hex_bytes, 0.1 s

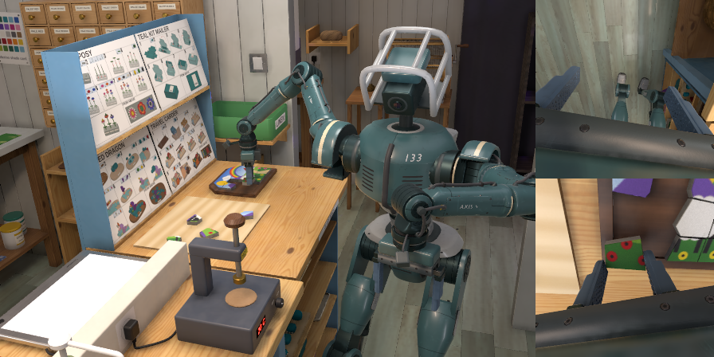R -110 820 1940, 0 100 -1, 6 1 100, 48. L 248 675 949, 0 100 0, -82 0 57, 110. Base. Camera 886, -2 39 92, 100 5 0

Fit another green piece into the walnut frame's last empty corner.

7F280A80E800800800928800800800800800800000800800800
